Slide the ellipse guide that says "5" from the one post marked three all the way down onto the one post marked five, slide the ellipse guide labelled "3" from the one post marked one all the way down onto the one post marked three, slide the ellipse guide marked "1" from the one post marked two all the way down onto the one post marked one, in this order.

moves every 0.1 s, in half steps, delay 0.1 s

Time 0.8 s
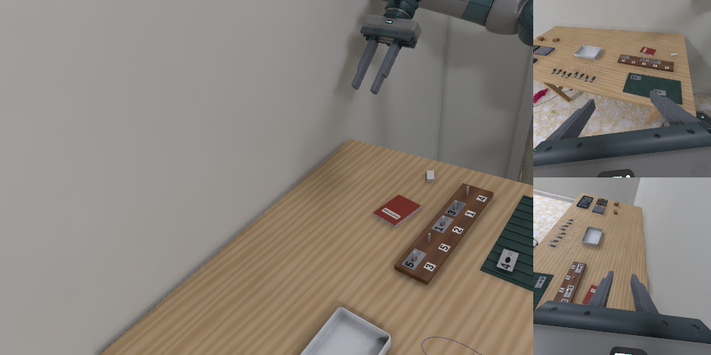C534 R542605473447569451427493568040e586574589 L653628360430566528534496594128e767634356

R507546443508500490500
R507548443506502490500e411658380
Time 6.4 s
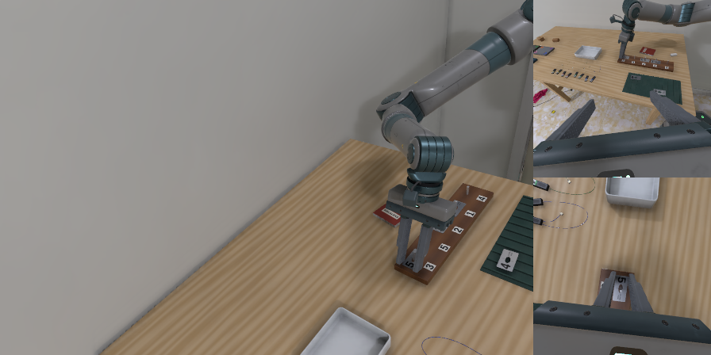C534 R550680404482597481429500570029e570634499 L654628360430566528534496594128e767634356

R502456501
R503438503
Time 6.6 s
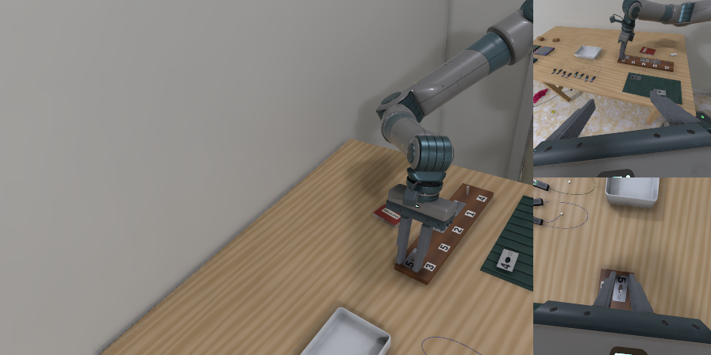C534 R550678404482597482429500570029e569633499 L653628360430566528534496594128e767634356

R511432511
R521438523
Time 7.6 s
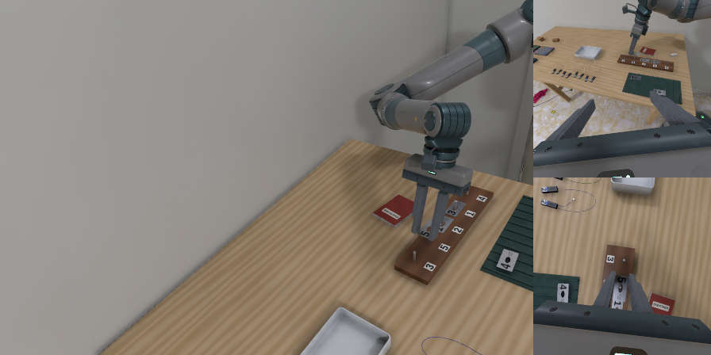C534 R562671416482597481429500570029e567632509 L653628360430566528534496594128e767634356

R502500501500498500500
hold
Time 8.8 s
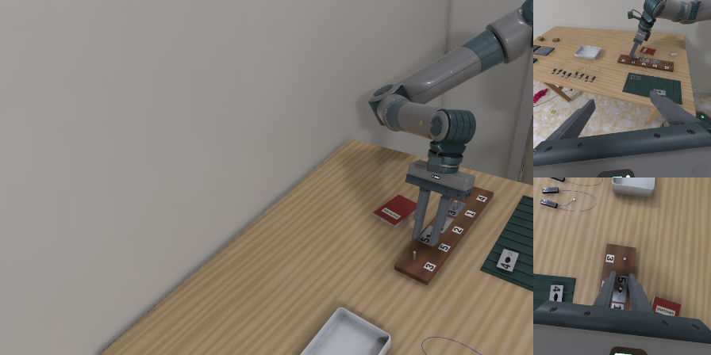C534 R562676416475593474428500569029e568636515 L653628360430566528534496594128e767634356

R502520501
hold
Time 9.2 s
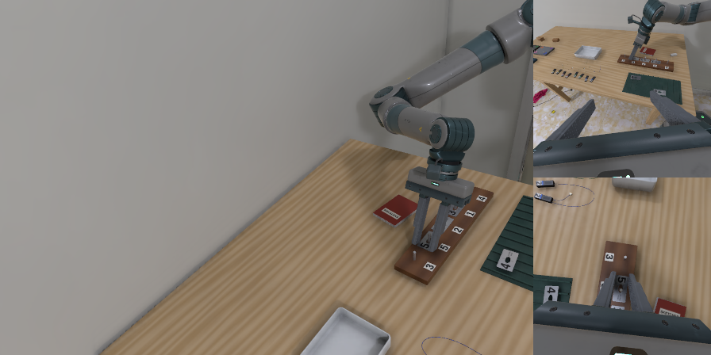C534 R562680416475593474428500570029e568637516 L653628360430566528534496594128e767634356

R502500501500500500510
hold
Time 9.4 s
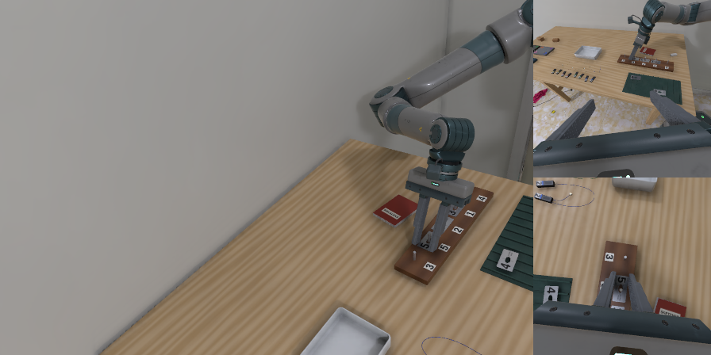C534 R562680416475593474428500570037e568637516 L653628360430566528534496594128e767634356

hold
hold
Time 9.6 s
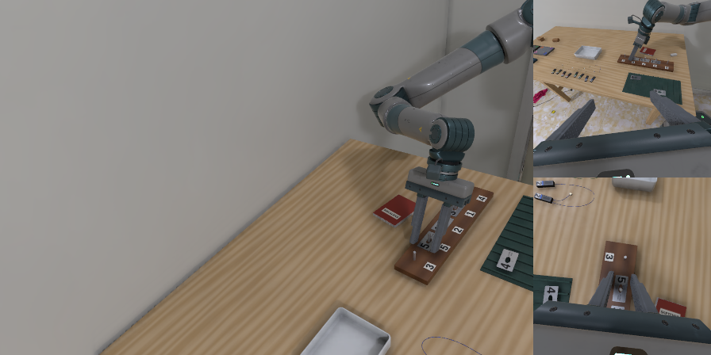C534 R562680416475593474428500570039e568637516 L654628360430566528534496594128e767634356

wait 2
R502482501
R503462503
R509436510e494482489
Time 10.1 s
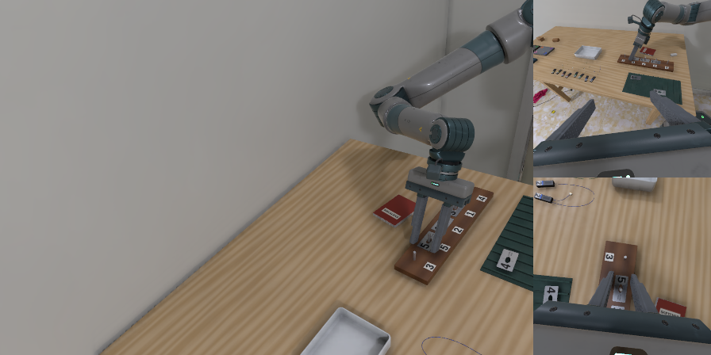C534 R562679416475593474428500569039e568636515 L653628360430566528534496594128e767634356

R522424521
R545438545503500497500
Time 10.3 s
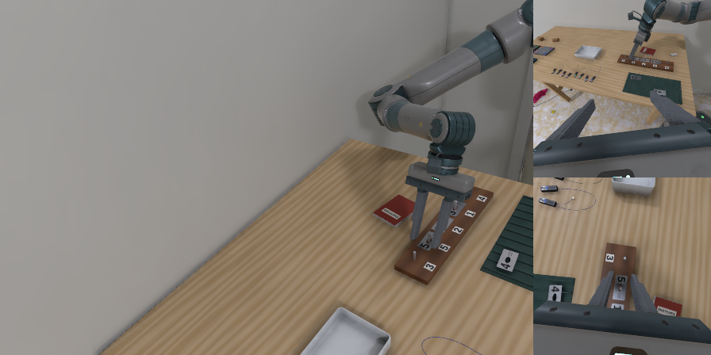C534 R563673417475593474428500570039e567634515 L653628360430566528534496594128e767634356

R566462568507500494500e489474528
R581486585510500491500e488470542
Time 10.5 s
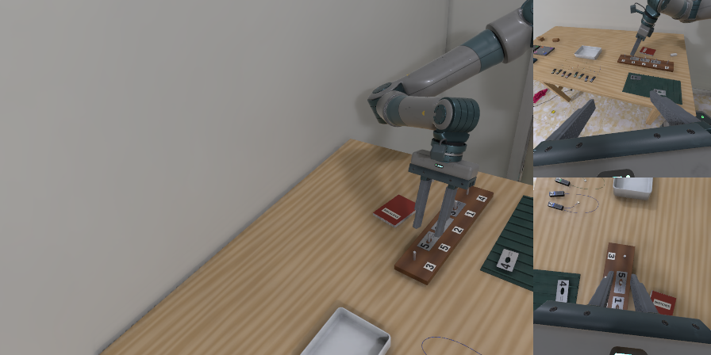C534 R567667421476594475428500569039e566632518 L654628360430566528534496594128e767634356

R588498589510500491500e486460548
R585504586510500491500e489464545
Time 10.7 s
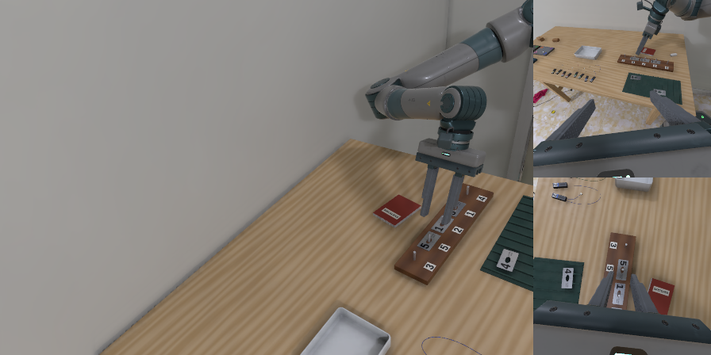C534 R574666428478595477428500570039e565629522 L653628360430566528534496594128e767634356

R575510578507500492500e496478539
R554518555507500494500e498492527
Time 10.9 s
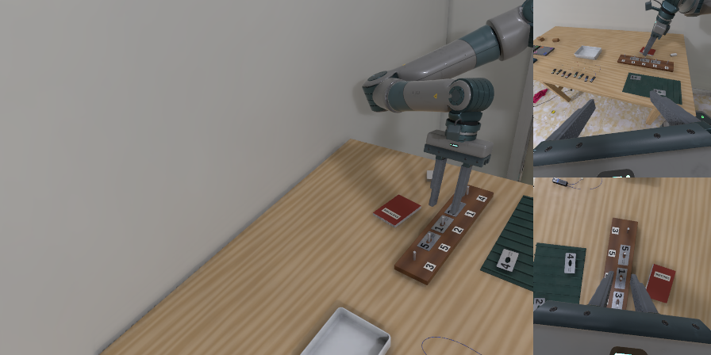C534 R581667436480596479428500569039e564626526 L654628360430566528534496594128e767634356

R531526531e502508516
R513520511e502508505
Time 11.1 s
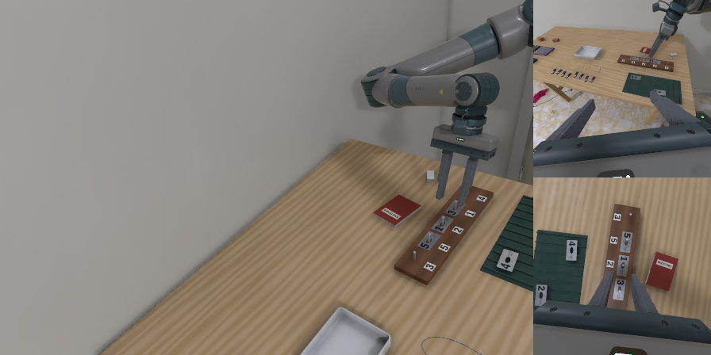C534 R586669441481596481428500569039e564626528 L654628360430566528534496594128e767634356

hold
hold
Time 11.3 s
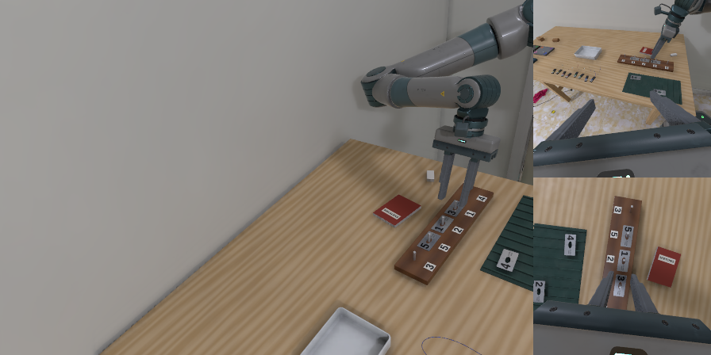C534 R586671441482597481428500569039e565626529 L653628360430566528534496594128e767634356

hold
R504514501
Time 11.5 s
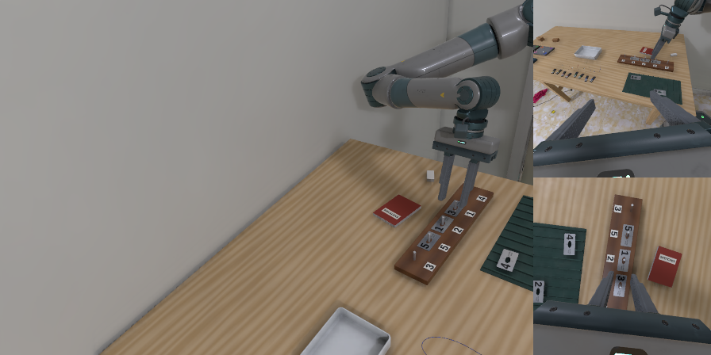C534 R586671441482597482428500569039e565626529 L653628360430566528534496594128e767634356

R504530501
R504542501
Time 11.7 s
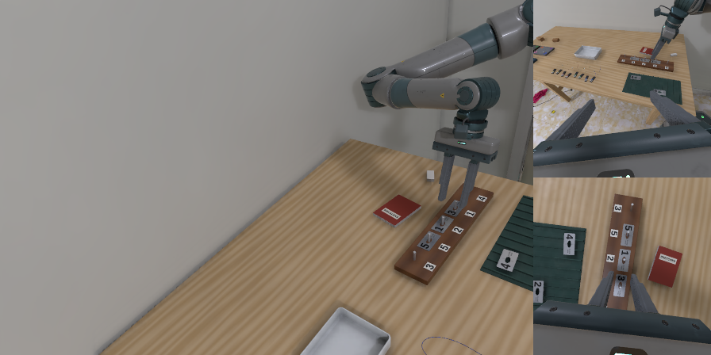C534 R586673441482597482428500569039e565627529 L653628360430566528534496594128e767634356

R502542501
R502534501
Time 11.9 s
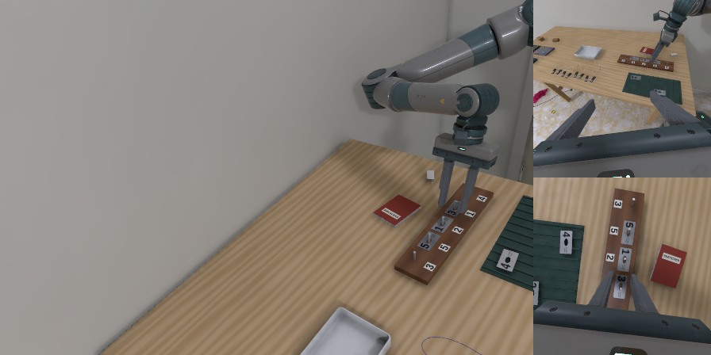C534 R586677441482597482428500570039e565629530 L653628360430566528534496594128e767634356

R502524501
hold
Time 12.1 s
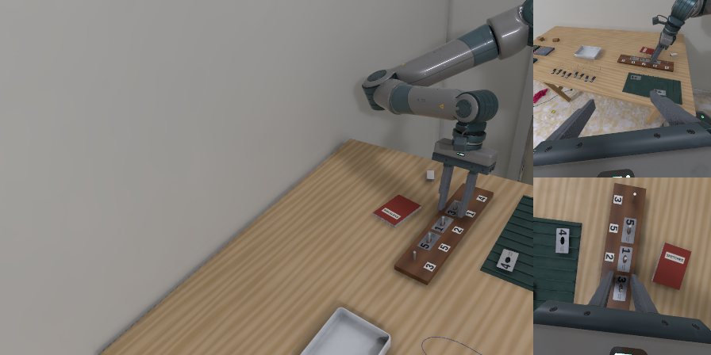C534 R586680441482597482428500570039e566630530 L653628360430566528534496594128e767634356

hold
hold
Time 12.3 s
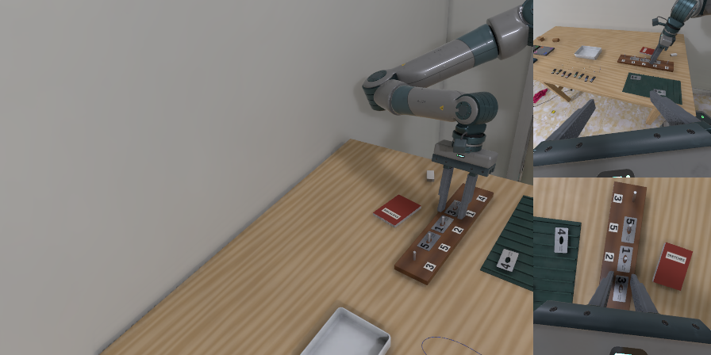C534 R586680441482597482428500570039e566630531 L654628360430566528534496594128e767634356

R501502503500500500489
hold
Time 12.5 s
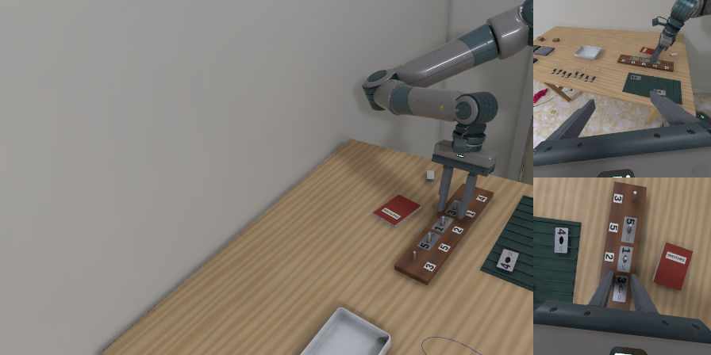C534 R587680441482597481428500569031e566630531 L654628360430566528534496594128e767634356

R501502503
R502502501500500500497
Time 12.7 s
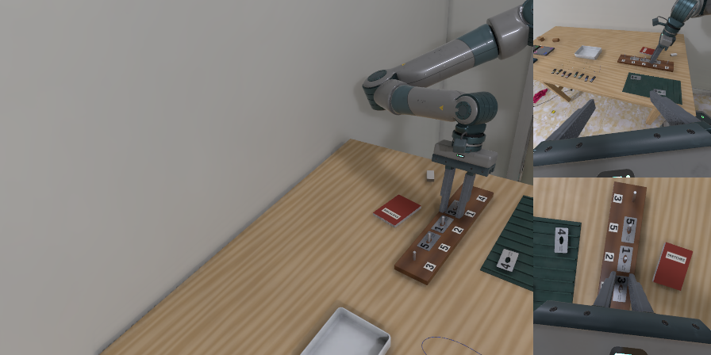C534 R586680441482597481428500570029e566630531 L654628360430566528534496594128e767634356

hold
hold
R502502501500500500496
R501502503500500500508
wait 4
R502492501
R502478501
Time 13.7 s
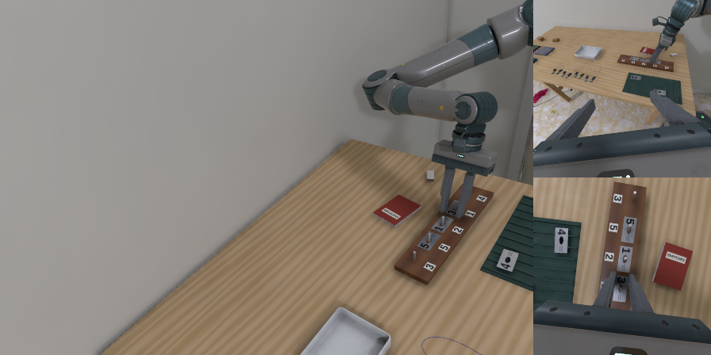C534 R586680441482597481428500570029e566630531 L654628360430566528534496594128e767634356

R502456501
R500440500
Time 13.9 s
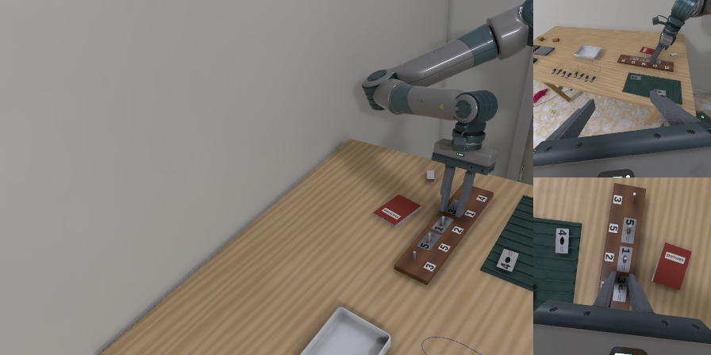C534 R586677441482597481428500570029e565629530 L653628360430566528534496594128e767634356

R491430490
R479434477
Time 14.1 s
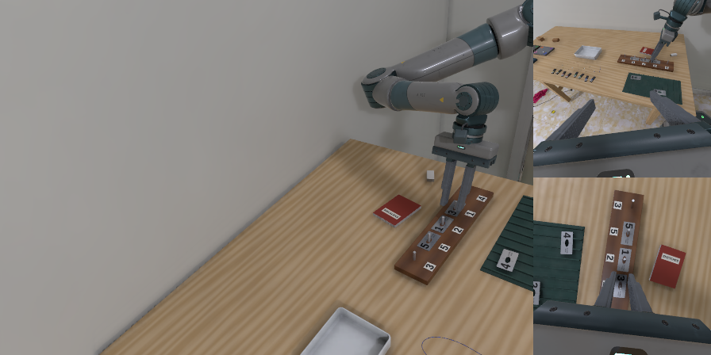C534 R586671441482597481428500570027e565626529 L653628360430566528534496594128e767634356

R471454470
R479476477
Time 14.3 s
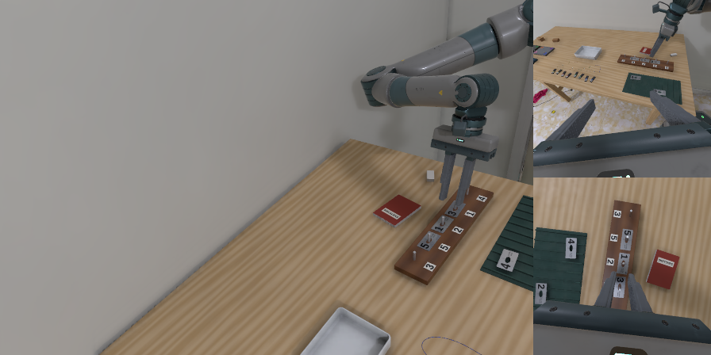C534 R583666438482597481428500570027e564625526 L654628360430566528534496594128e767634356

hold
hold
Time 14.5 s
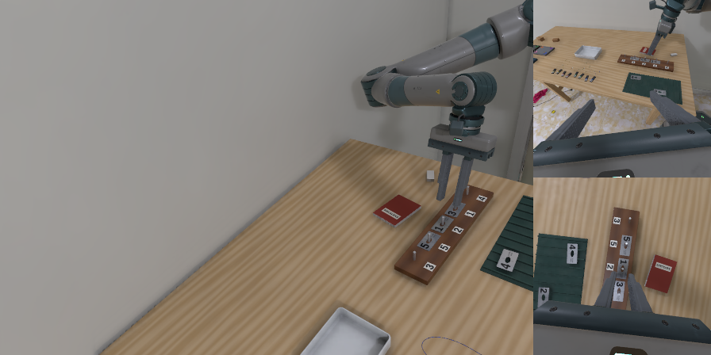C534 R582666437482597482428500570027e564624525 L653628360430566528534496594128e767634356

hold
R508500507496500505513
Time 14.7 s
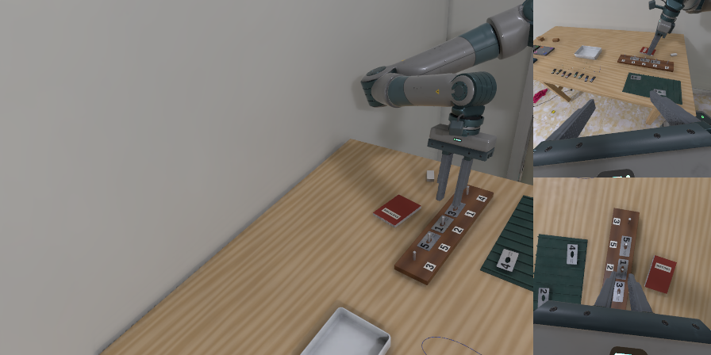C534 R582665437482597481428500570027e564624525 L653628360430566528534496594128e767634356

R514502514492500510500
R525502525485500516500
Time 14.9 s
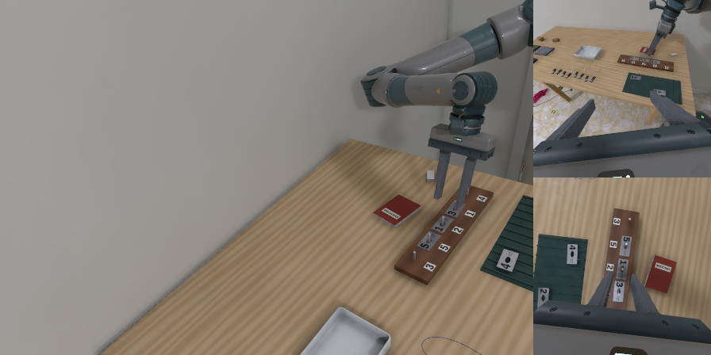C534 R583666437480596480428500570040e564625526 L653628360430566528534496594128e767634356

R531502531479500520500
R533506532477500521500
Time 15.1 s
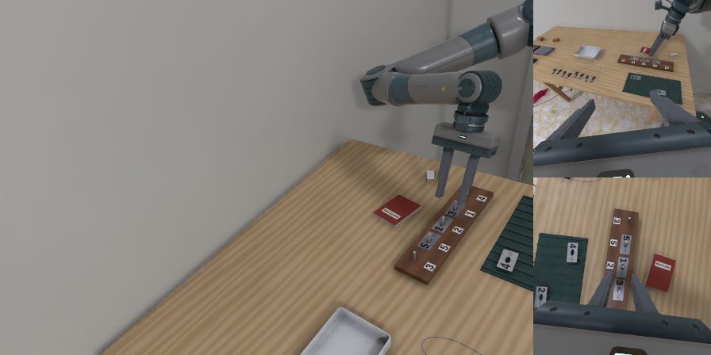C534 R585666440474593474428499570040e564625530 L653628360430566528534496594128e767634356

R530510529478500519500
R522516521486500514500
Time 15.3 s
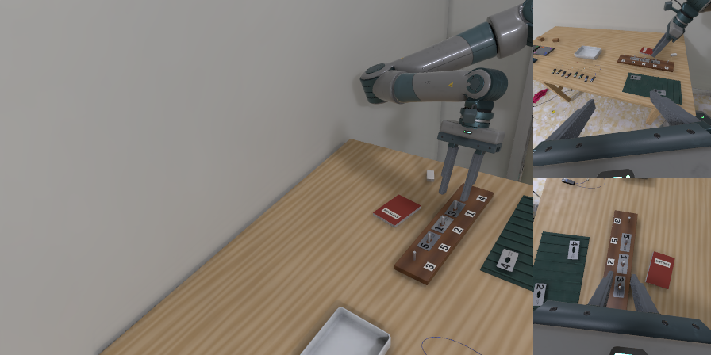C534 R588667443469589468428500570040e565626534 L654628360430566528534496594128e767634356

R514522514493500506500
hold
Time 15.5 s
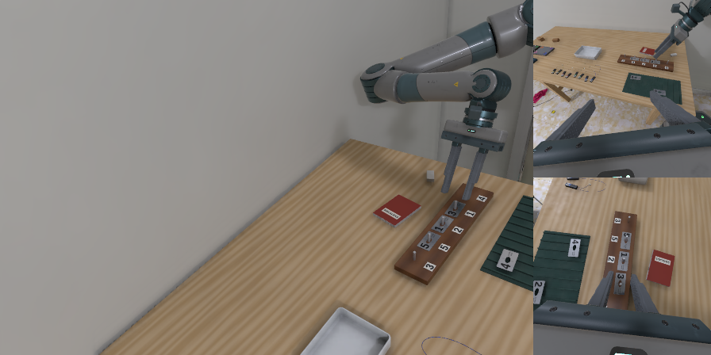C534 R589669444466587465428500570040e565627536 L654628360430566528534496594128e767634356

R504508501
hold
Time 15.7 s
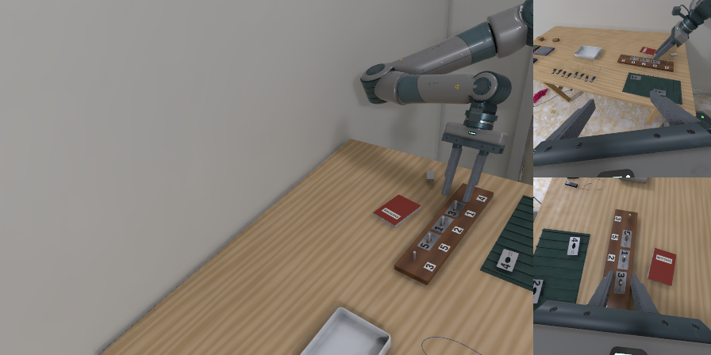C534 R589670444466587465428500570040e566627537 L653628360430566528534496594128e767634356

hold
hold
R500514500500496500500
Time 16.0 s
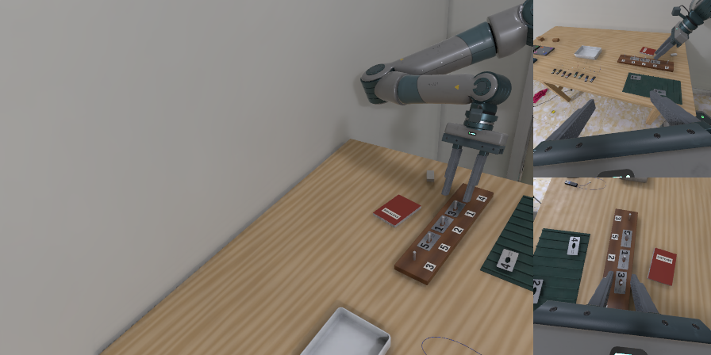C534 R589670444466587465428500570040e566627537 L653628360430566528534496594128e767634356

R499530497500492500500
R498542499500492500500
